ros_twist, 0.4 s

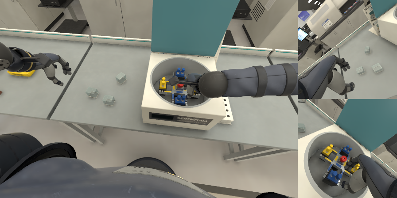R 465 -85 204, 1 1 -100, 100 7 1, 36, tips 15 21 124, 24 71 125, 7 72 125, -10 42 59, -22 40 54. L 380 420 279, 0 0 -100, -99 -15 0, 44, tips 15 -17 124, 24 -76 126, 7 -76 125, -10 -40 66, -21 -39 59. Base. Camera 117 15 665, 51 11 -85, 21 -98 0

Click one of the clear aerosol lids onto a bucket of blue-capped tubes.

right_twist: {linear: {x: 0.120, y: -0.159, z: 0.077}, angular: {x: 0.10, y: 0.02, z: -0.04}}
right_gripper: {position: 0.059}
right_thumb: {thumb_x: 0.000, thumb_y: -0.005, thumb_z: 0.000}
right_index: {index_x: 0.000, index_y: 0.008, index_z: 0.000}
right_middle: {middle_x: 0.000, middle_y: 0.009, middle_z: 0.002}
right_ring: {ring_x: 0.000, ring_y: -0.003, ring_z: 0.013}
right_little: {little_x: 0.001, little_y: -0.004, little_z: 0.012}
left_twist: {linear: {x: 0.000, y: 0.000, z: 0.000}, angular: {x: 0.00, y: 0.00, z: 0.00}}
left_gripper: {position: 0.043}
left_thumb: {thumb_x: 0.000, thumb_y: 0.000, thumb_z: 0.000}
left_index: {index_x: 0.000, index_y: 0.000, index_z: 0.000}
left_middle: {middle_x: 0.000, middle_y: 0.000, middle_z: 0.000}
left_ring: {ring_x: 0.000, ring_y: 0.000, ring_z: 0.000}
left_little: {little_x: 0.000, little_y: 0.000, little_z: 0.000}
cmd_vel: {linear: {x: 0.000, y: 0.000}, angular: {z: 0.000}}
